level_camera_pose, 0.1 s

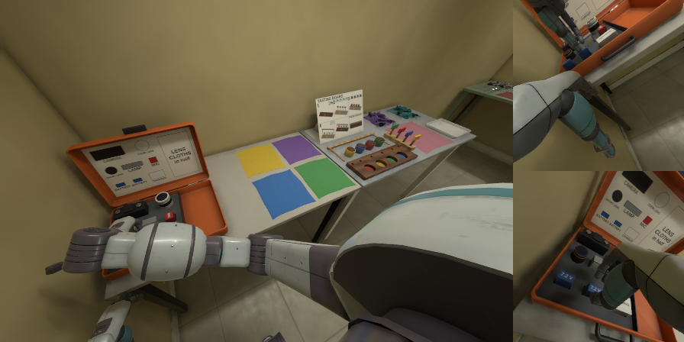R -443 631 258, 0 100 1, -33 -1 94, 34, tips 21 31 153, 30 85 155, 6 85 154. L -381 720 41, 0 100 0, 43 0 -90, 119, tips 21 14 152, 30 -130 154, 6 -130 154. Base. Head -32 45. Camera 1523, 0 71 71, 100 0 0
R389658314500600501467499594034t500500500i500500500m500500500 L405680260500600500543500410119t500500500i500500500m500500500 B500500500 E500500

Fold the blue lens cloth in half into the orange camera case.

R392648316500600500467500594034t500499500m500499500
